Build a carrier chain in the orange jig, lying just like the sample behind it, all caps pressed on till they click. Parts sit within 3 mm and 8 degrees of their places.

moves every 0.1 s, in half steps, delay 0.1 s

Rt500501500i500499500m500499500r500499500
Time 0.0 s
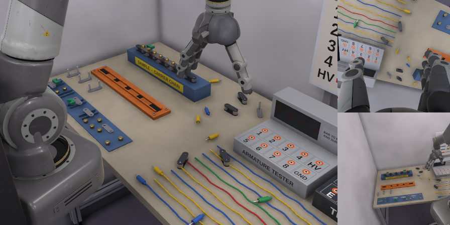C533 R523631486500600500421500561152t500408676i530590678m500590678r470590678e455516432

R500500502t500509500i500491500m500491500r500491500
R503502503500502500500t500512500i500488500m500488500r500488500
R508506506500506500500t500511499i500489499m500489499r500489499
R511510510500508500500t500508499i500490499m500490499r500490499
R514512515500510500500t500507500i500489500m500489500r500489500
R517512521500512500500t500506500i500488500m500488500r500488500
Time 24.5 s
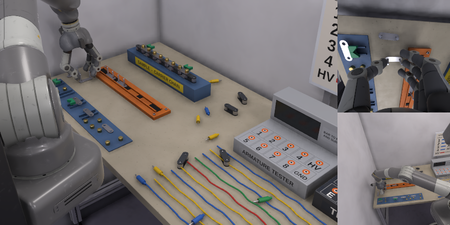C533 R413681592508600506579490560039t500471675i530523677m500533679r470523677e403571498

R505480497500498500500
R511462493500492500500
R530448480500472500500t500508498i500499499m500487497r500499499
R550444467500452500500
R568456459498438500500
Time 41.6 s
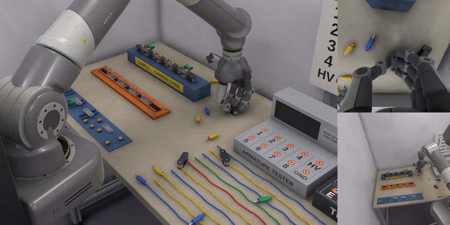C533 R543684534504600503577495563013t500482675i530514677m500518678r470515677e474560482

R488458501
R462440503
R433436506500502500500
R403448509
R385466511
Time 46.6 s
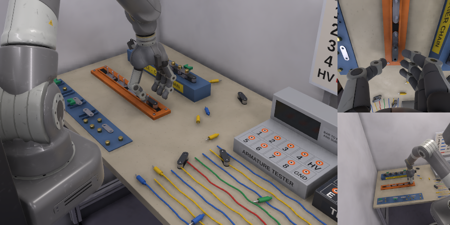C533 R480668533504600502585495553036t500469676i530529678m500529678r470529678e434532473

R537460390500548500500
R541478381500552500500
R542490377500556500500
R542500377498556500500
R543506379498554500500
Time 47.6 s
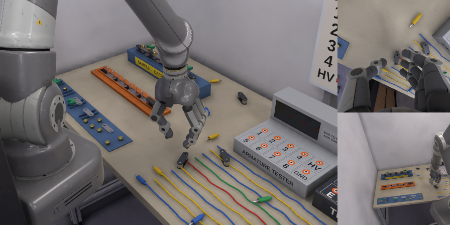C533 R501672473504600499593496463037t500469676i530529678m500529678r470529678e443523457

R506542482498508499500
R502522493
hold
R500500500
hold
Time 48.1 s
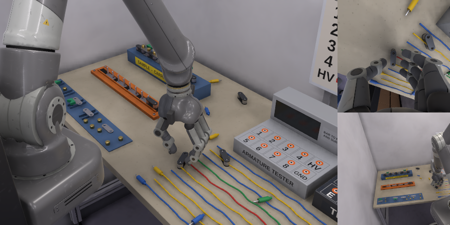C533 R501678470505600498592495460037t500469676i530529678m500529678r470529678e446526460

hold
hold
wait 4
R500508502t500508500i500492500m500491500r500492500
R500518502t500511500i500489500m500488500r500488500
R502522501t500511500i500488500m500487500r500488500
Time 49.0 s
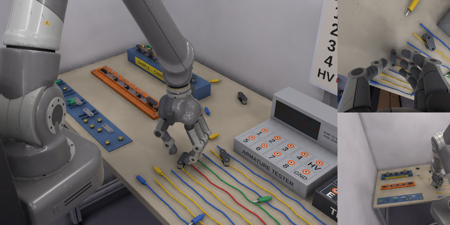C533 R501679470505600497592495460029t500472676i530525678m500525678r470525678e447526461

R502520500t500510500i500490500m500494500r500494500
R500516500t500504500i500495500m500494500r500495500
R500510500t500499500i500501500m500499500r500499500
R500506500t500503498i500500499m500495498r500498499
Rt500505498i500499499r500498499
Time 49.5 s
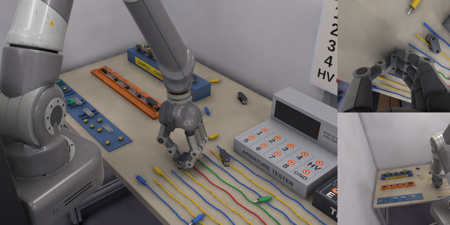C533 R502684471505600497592495460014t500480676i530516678m500517679r470515678e450529464

Rt500507498i500497499m500494498r500497499
Rt500507498m500493498
Rt500508497i500497499
Rt500508497m500492497r500497499
Rt500509497
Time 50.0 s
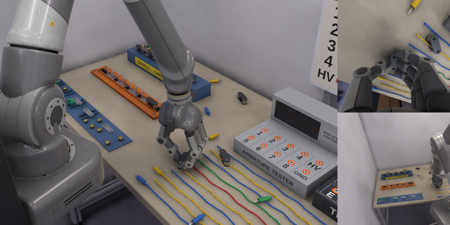C533 R502684471505600498592495460013t500481675i530514677m500517679r470514678e450529464

hold
hold
R499478502500498500500
R496456509500496500500
R487436530502490500500
R476426555500480500500
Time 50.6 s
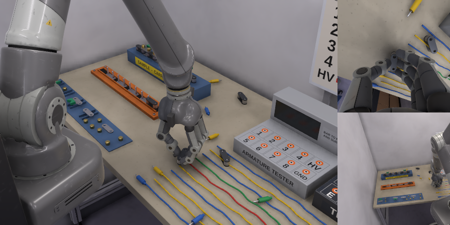C533 R501677472505600498593495462013t500482675i530514677m500517679r470514677e444524459

R466434582498470500500
R457450603498462500500
R452466615500458500500
R450478617500458500500
R450490617500458502500
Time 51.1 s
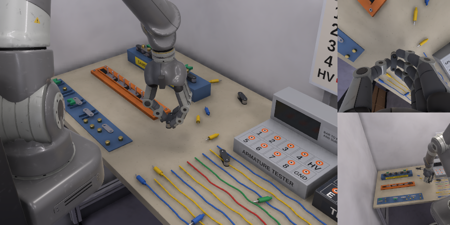C533 R490663498506600500600494494013t500482675i530514677m500517679r470514677e432522458

R449496619500456502500
R449498619500456500500
R448500617502456500500
R449504619502456501500
R452508617502458501500
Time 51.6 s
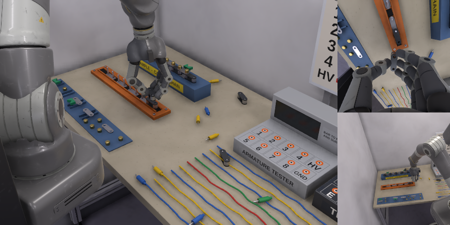C533 R476662531505600501593495535012t500482675i530514677m500517679r470514677e428530470

R456520607502462501500e493546555
R462532591502466500500
R475536559502478500500
R490534527502490501500
R499520506502496501500
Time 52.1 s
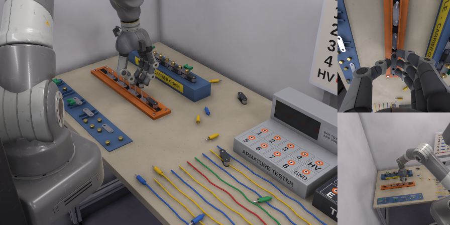C533 R466669554504600502579495561012t500482675i530514677m500517679r470514677e427541483

Rt500508497m500491497
R500500500
hold
hold
hold
hold
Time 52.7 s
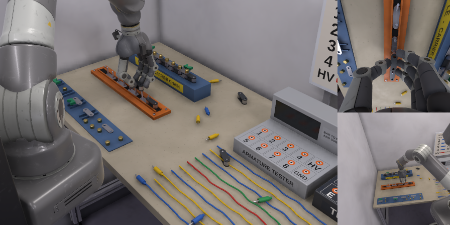C533 R466671555504600503579495562012t500482675i530514677m500517679r470514677e428542483

R502500500500500498500
R502500501
R500504502501500498500
R500506502
R500512500
R502516500
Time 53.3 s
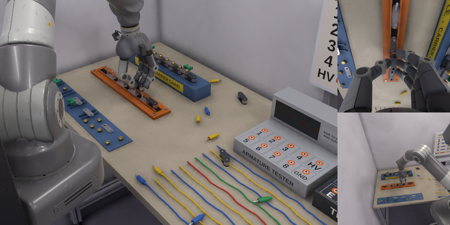C533 R466672555506600504578493562012t500482675i530514677m500517679r470514677e427542484

R501520498
R500522500
R500522500
R500518500
R500512500
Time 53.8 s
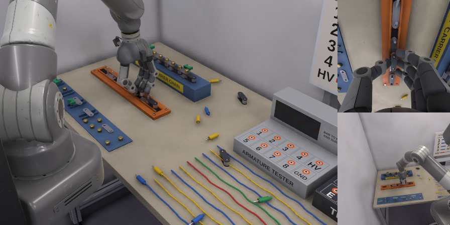C533 R466678555505600504578494562012t500482675i530514677m500517679r470514677e428545486

R500508500
hold
hold
hold
hold
hold
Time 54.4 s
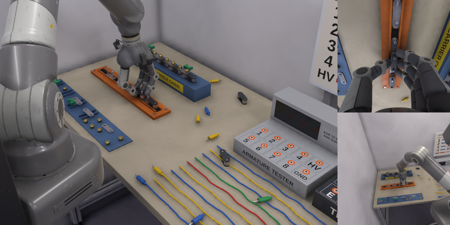C533 R466680555505600504578493562012t500482675i530514677m500517679r470514677e428546486

R500502500t500504499i500499500m500495499r500499500
Rt500501500i500499500m500499500r500499500
Rt500498500i500502500m500501500r500501500
Rt500497500i500503500m500503500r500503500
Rt500496500i500505500m500504500r500505500
Rt500492500i500509500m500509499r500510500
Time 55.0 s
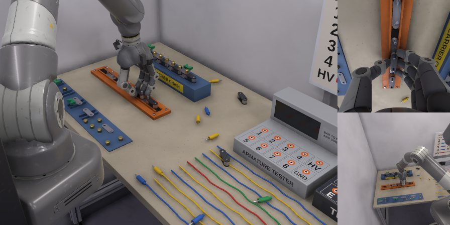C533 R466680555505600504578493562019t500478676i530517677m500520679r470517678e428546487

Rt500492500i500510501r500510500
hold
hold
R504478499t500497500i500504500m500502500r500503500
R512452497
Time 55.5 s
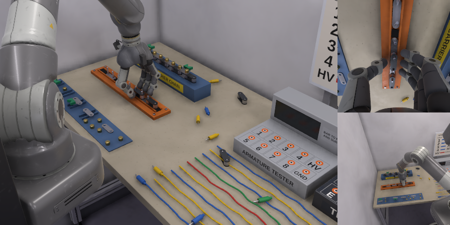C533 R466678555505600504578493562034t500470676i530527678m500528678r470527678e428545486

R534430498500504500500r500502500
R559424496498508500500
R590432497498512500500
R614446495500514502500
R626466494500516502500
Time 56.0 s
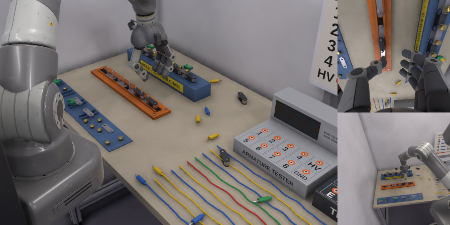C533 R485660554505600503583494555037t500469676i530529678m500529678r470529678e436540481

R632480493500518500500
R632490495500518500500
R632498495500518500500
R634508492500516500500
R632514493500516500500
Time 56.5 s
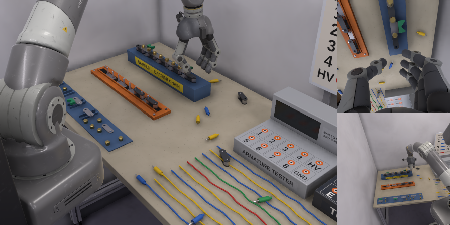C533 R522658552505600501591495540037t500469676i530529678m500529678r470529678e455551486

R628526494502516500500
R622542495502516500500
R602562496502514500500
R578576498501510498500
R543568500501506498500
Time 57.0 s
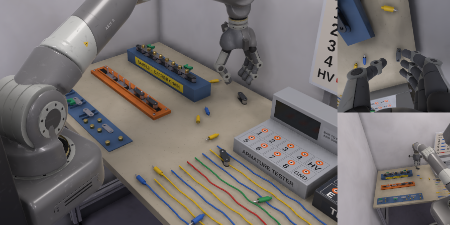C533 R552671551504600501596496528037t500469676i530529678m500529678r470529678e477575488

R515548501
R502524501
hold
hold
hold
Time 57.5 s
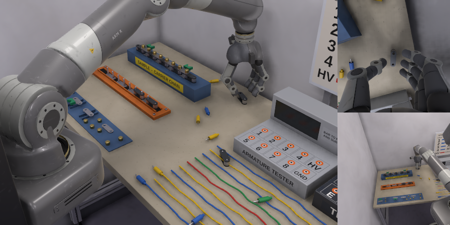C533 R554678551505600501596495526037t500469676i530529678m500529678r470529678e479579489

hold
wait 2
R500508500t500508500i500492500m500491500r500492500
R500518500t500512500i500488500m500488500r500489500
R500524500t500512500i500488500m500488500r500488500
R500522500t500502500i500499500m500499500r500499500
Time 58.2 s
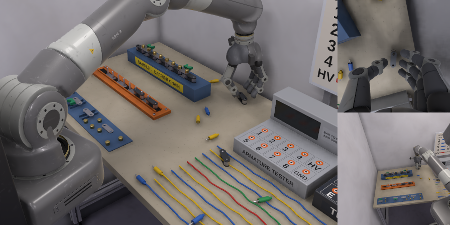C533 R554681551505600501596495527021t500476676i530521678m500520678r470521678e480581489

R500516500t500504498i500498499m500497499r500498499
R500510500t500504500i500496500m500496500r500497500
hold
Rt500498501m500501500r500496501
R500502500t500501499i500500499m500497499r500501500
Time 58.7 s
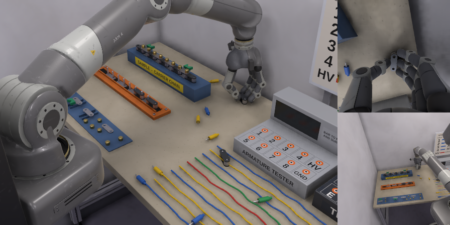C533 R554684551505600501596495527014t500480676i530515678m500518679r470516678e480582489

Rt500505498i500499499m500495498r500499499
Rt500510496i500497499m500493498r500498498
Ri500497499r500497499
Rt500509497i500497499m500493498r500497499
Rm500492497
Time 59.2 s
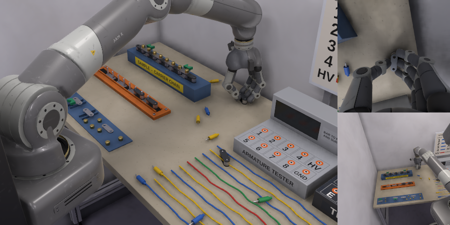C533 R554684551505600501596495527013t500482675i530514677m500518679r470515677e480582489

hold
hold
R500476500
R496450501
R482422502500498500500e475452498
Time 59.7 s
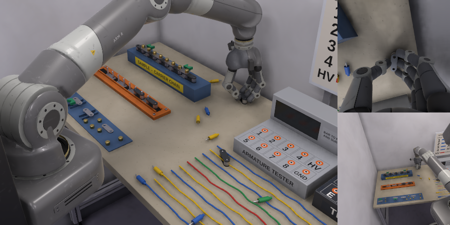C533 R554681551505600501596495526013t500482675i530514677m500518679r470515677e479579489

R461410507500496500500e459436500
R426418516500492500500e438424500
R396438519500488500500
R378460523498486500500
R372476525498486500500
